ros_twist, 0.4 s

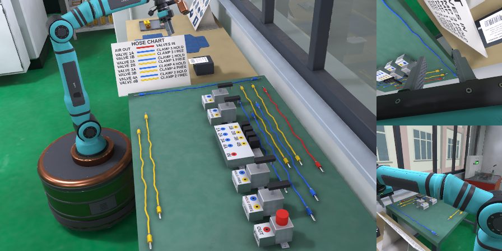R 497 356 261, 33 -15 -93, -11 97 -20, 46. Base. Camera 1336 -1521 1001, -32 77 -55, 94 34 -7

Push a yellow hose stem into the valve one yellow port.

twist: {linear: {x: 0.252, y: -0.051, z: -0.069}, angular: {x: 0.33, y: 0.39, z: -0.72}}
gripper: {position: 0.046}
cmd_vel: {linear: {x: 0.000, y: 0.000}, angular: {z: 0.000}}
